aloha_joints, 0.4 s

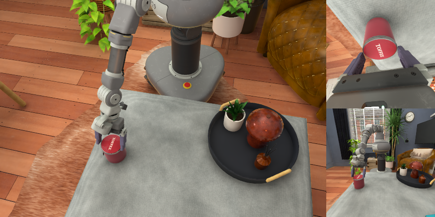R joints -30 97 -1 47 23 13 -33, 609 357 112, 32 28 -91, -66 75 0, 94. Torso joints 39. Camera 655 930 1087, -26 -51 -82, -85 52 -5
[-0.532, 1.688, -0.012, 0.817, 0.409, 0.223, -0.571, 1.00, 0.039]

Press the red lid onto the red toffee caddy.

[-0.532, 1.653, -0.011, 0.853, 0.407, 0.220, -0.570, 1.00, 0.039]
